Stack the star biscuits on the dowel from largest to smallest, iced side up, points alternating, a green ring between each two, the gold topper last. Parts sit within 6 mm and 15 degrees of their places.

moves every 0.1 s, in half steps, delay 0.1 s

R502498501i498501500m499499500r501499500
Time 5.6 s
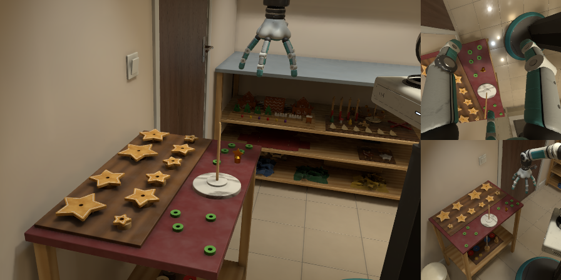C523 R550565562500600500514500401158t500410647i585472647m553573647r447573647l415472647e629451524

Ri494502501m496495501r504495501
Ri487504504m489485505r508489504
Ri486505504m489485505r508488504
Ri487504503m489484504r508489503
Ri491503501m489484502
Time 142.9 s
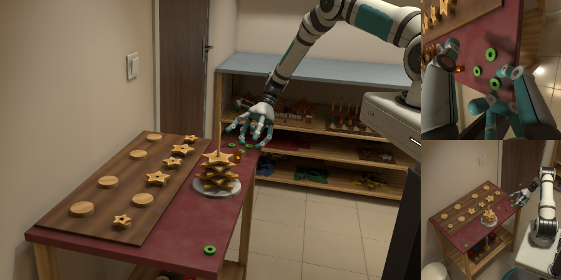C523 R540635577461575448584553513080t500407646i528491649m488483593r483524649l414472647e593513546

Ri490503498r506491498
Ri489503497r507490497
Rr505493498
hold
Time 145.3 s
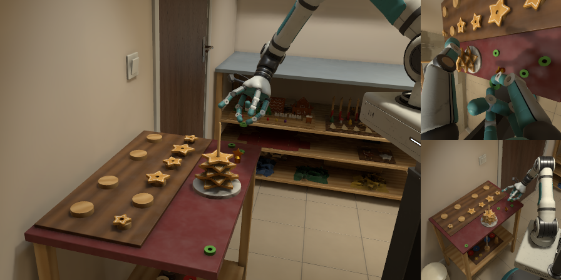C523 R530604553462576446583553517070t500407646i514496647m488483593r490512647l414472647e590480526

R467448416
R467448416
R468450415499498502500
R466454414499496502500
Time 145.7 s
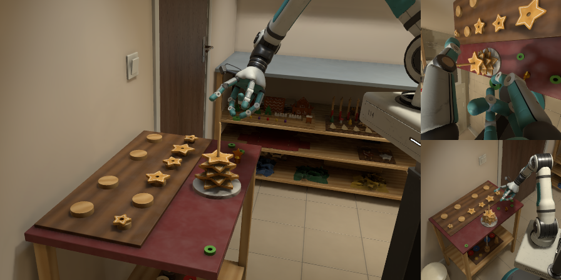C523 R524594537464576446583553518070t500407646i514496647m488483593r490512647l414472647e590472516

R467458412
R466462414
R467468419500498500500
R473478429
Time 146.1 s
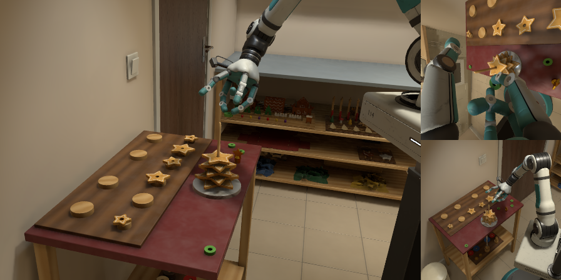C523 R516585518464576445583553519070t500407646i514496647m488483593r490512647l414472647e590464504

R479486443
R486492458499498502500
R492496471
R497498486
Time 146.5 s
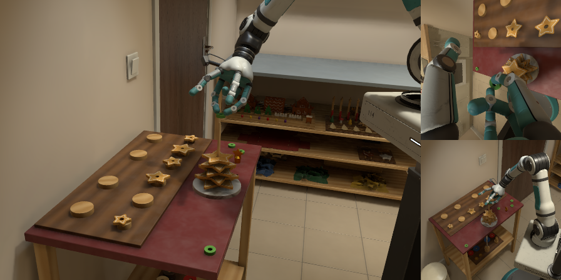C523 R511582505465576445582553521070t500407646i514496647m488483593r490512647l414472647e589462497

hold
hold
hold
hold
hold
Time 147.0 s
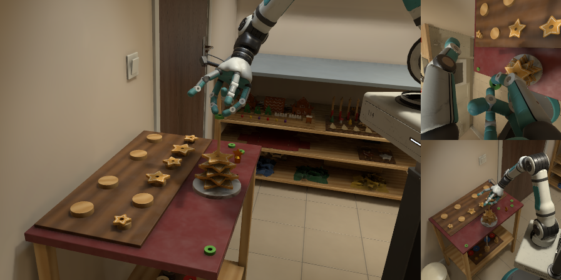C523 R510582504465575444582553521070t500407646i514496647m488483593r490512647l414472647e589462496

hold
R503498502
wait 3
R503506499503500499500
R505514499505500499500
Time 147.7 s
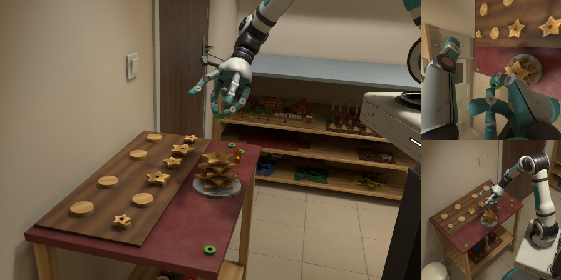C523 R510582504465575444582553521070t500407646i514496647m488483593r490512647l414472647e589462497

R505514499
R503512499
R502512501
R503512499
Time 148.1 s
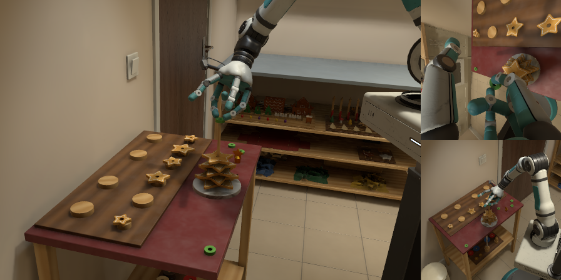C523 R511585504466577446582552522070t500407646i514496647m488483593r490512647l414472647e588462497

R503514499
R503520499
R503530499
R503542499
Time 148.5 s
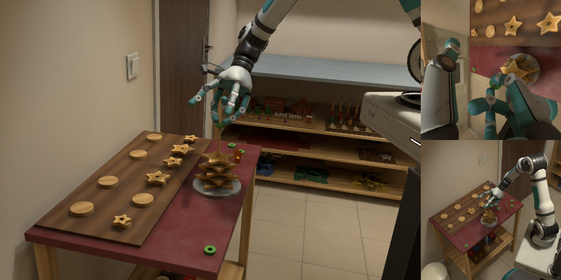C523 R511589504466577446582552522070t500407646i514496647m488483593r490512647l414472647e586464498

R502550501
R502554501
R503552499
R503546499
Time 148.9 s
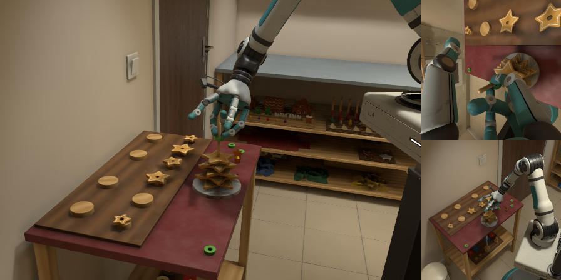C523 R511601504466577446582552522070t500407646i514496647m488483593r490512647l414472647e579471503

R503538499
R503530499
R503520499
R503510499
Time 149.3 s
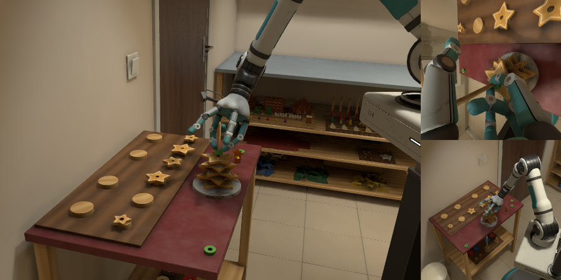C523 R511609504466577446582552522070t500407646i514496647m488483593r490512647l414472647e576474506

R503504499
hold
hold
Ri507498500r495506500
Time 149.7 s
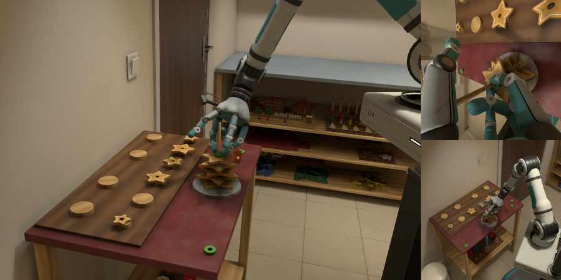C523 R511610504466577446582552522070t500407646i514495647m488483593r490512647l414472647e576475506

hold
Ri507497500r495506500
Ri507497499r496507499
Ri507497499r496507499
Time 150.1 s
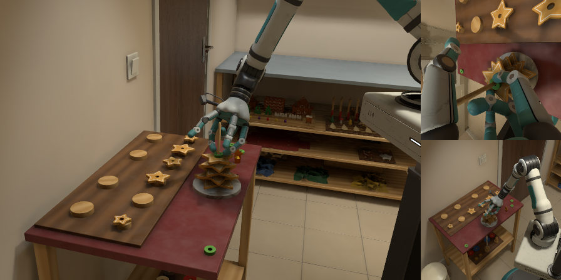C523 R511610504466577446582552522075t500407646i520493647m488483593r486517646l414472647e575475506

Ri508498499r496508500
Ri510497500r494509501
Ri511497501r494509501
Ri510497501
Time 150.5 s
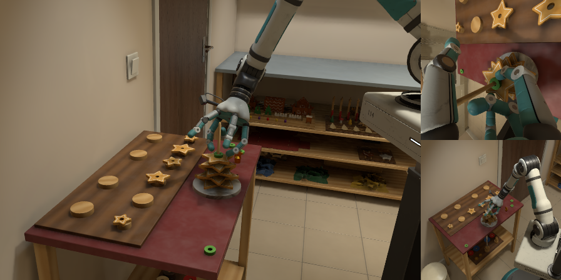C523 R511610504466577446582552522081t500407646i527491645m488483593r482525646l414472647e576475506

hold
hold
hold
R502486501
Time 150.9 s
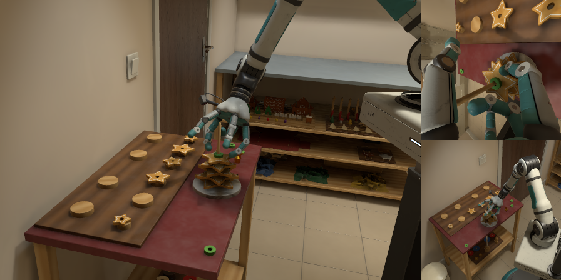C523 R511610504466577446582552522086t500407646i537488646m488483593r477531646l414472647e576475506

R501472503500502500500
R496462510500504500500
R491460523500506500500
R483466543500510500500
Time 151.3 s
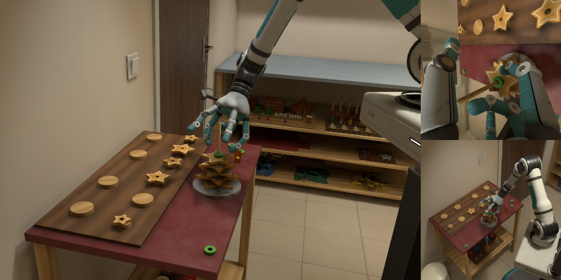C523 R510606505465577447583552521086t500407646i537488646m488483593r477531646l414472647e578473505

R474476562500514500500
R469494575497518501500
R465512584497518501500
R466530587499518502500
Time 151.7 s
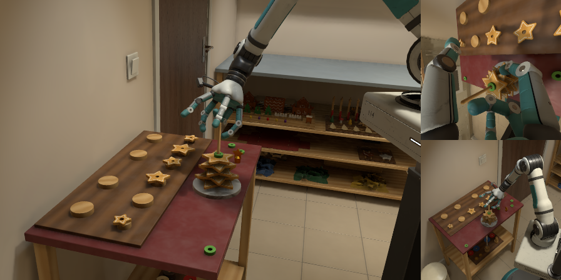C523 R504601518460577450584552512086t500407646i537488646m488483593r477531646l414472647e579474508

R468542583499520502500
R470548580500520500500
R469552577502520501500
R471552574501520503500
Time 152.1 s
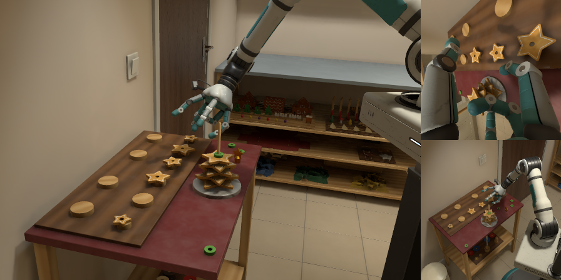C523 R496610536453576455585552499086t500407646i537488646m488483593r477531646l414472647e575486518

R474548569501518503500
R478540559502514501500
R482532545502508501500
R488522530502506501500
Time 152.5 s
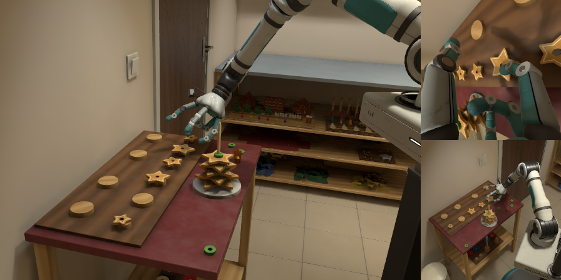C523 R489621553447576461584553488086t500407646i537488646m488483593r477531646l414472647e571501527

R493514519
R498504508
R502500501
hold
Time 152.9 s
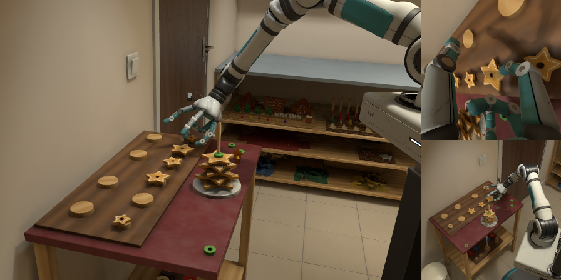C523 R488624557446576462584553487086t500407646i537488646m488483593r477531646l414472647e571504528

hold
hold
R501498498
R499498497
R490504489
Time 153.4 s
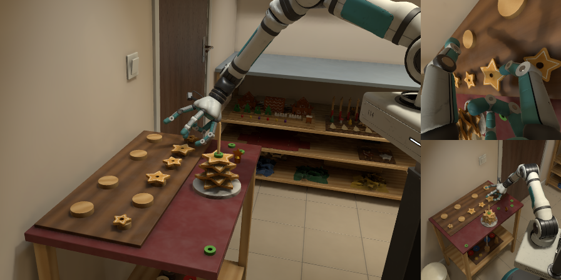C523 R488624557446576463584553487086t500407646i537488646m488483593r477531646l414472647e571504528

R482512484
R482520484
R487522487
R494520494
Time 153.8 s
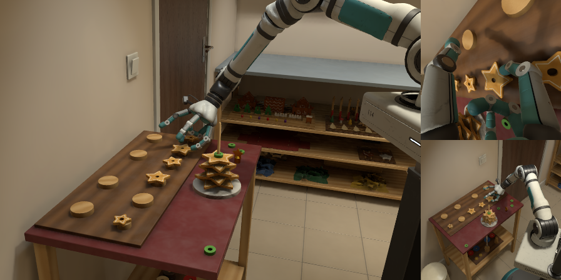C523 R484628554447576462584553487086t500407646i537488646m488483593r477531646l414472647e569507527

R501514498
R503508499
hold
hold
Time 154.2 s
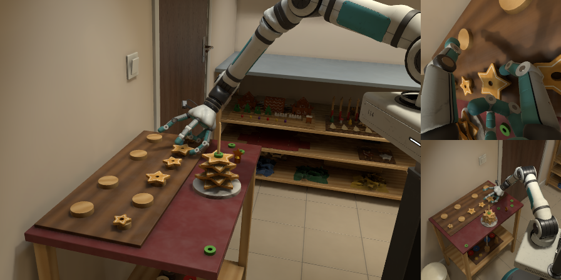C523 R483631554446576463584553487086t500407646i537488646m488483593r477531646l414472647e568510527

hold
hold
hold
R502496497
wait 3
Ri493502502r505494502
hold
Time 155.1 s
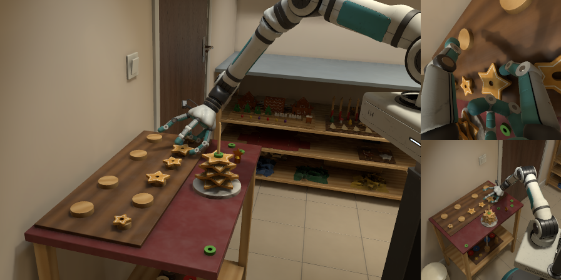C523 R483631553446576463584553487086t500407646i537488646m488483593r477531646l414472647e568510527

Ri493502501r505494501
Ri490503499r506491499
Ri489504498r507490498
hold
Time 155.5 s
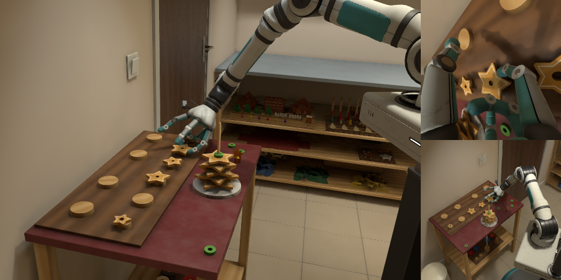C523 R483631553446576463584553487081t500407646i531490648m488483593r481526648l414472647e568510527

Ri489506497r509490496
Ri489507497r509491496
hold
Ri488507496
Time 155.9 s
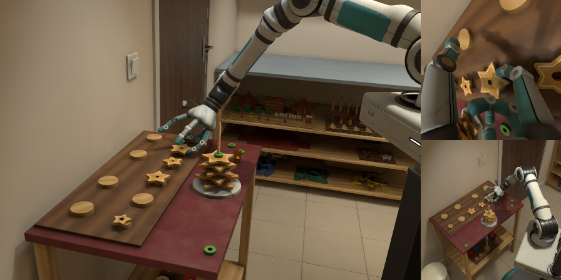C523 R483631554446576463584553487080t500407646i529489650m488483593r481523649l414472647e568510527

hold
hold
R501488498
R502478497
R503466495
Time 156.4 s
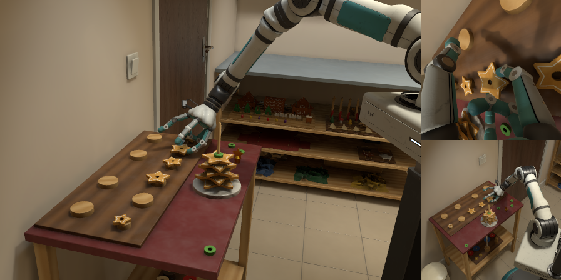C523 R483630554446576463584553487080t500407646i529489650m488483593r481523649l414472647e568509527

R506462494
R505472496
hold
R501496498
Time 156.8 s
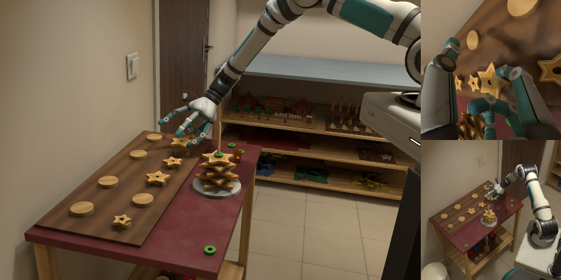C523 R484624553446576463584553487080t500407646i529489650m488483593r481523649l414472647e569504526

hold
hold
R505486496500502500500
R507470493500506500500
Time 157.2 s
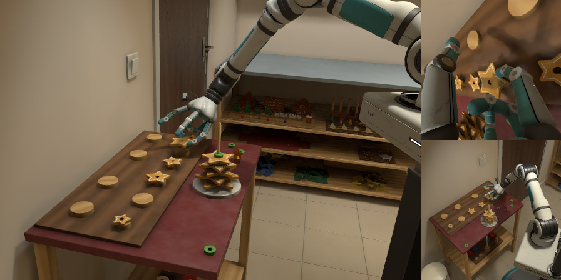C523 R484623553446576463584553487080t500407646i529489650m488483593r481523649l414472647e569503525

R511456486500508500500
R516446474500508500500
R523438462500508500500
R531432453500508500500
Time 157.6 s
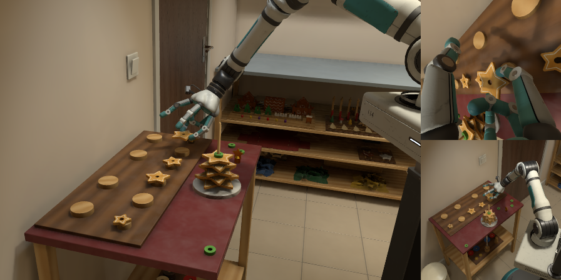C523 R486614549444576466583553482080t500407646i529489650m488483593r481523649l414472647e573490520

R537428443500508500500
R542426434500506500500
R546428429500506500500
R547432428498506499500
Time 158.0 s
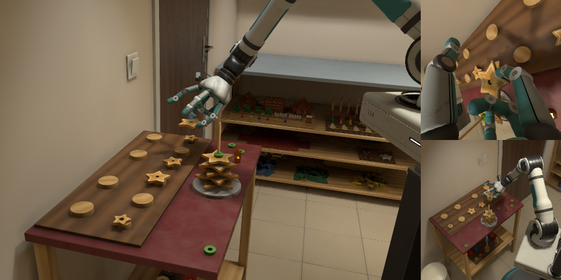C523 R493601539442576469582553478080t500407646i529489650m488483593r481523649l414472647e579477512

R546436425498508499500
R547442423500508500500
R547454419500506500500
R546468420498506499500
